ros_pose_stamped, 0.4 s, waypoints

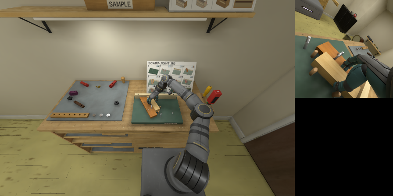R 518 113 927, 1 0 -100, -41 91 -1, 42, tips 12 12 105, 20 66 106, 5 67 105. Base. Head 0 49. Camera 18 159 1545, 66 0 -75, 0 -100 0
pose: {position: {x: 0.5180, y: 0.1125, z: 0.9266}, orientation: {x: -0.212, y: 0.977, z: -0.003, w: 0.003}}
gripper: {position: 0.0421}
thumb: {thumb_x: 0.0124, thumb_y: 0.0118, thumb_z: 0.1047}
index: {index_x: 0.0204, index_y: 0.0662, index_z: 0.1057}
middle: {middle_x: 0.0054, middle_y: 0.0666, middle_z: 0.1051}
base: {forward: 0.0000, left: 0.0000, turn_left: 0.000}
head: {pan: 0.000, tilt: 0.849}

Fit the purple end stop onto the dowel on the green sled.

pose: {position: {x: 0.5173, y: 0.1124, z: 0.9857}, orientation: {x: -0.212, y: 0.977, z: -0.003, w: 0.003}}
gripper: {position: 0.0524}
thumb: {thumb_x: 0.0124, thumb_y: 0.0069, thumb_z: 0.1047}
index: {index_x: 0.0203, index_y: 0.0718, index_z: 0.1055}
middle: {middle_x: 0.0054, middle_y: 0.0716, middle_z: 0.1050}
base: {forward: 0.0000, left: -0.0001, turn_left: 0.000}
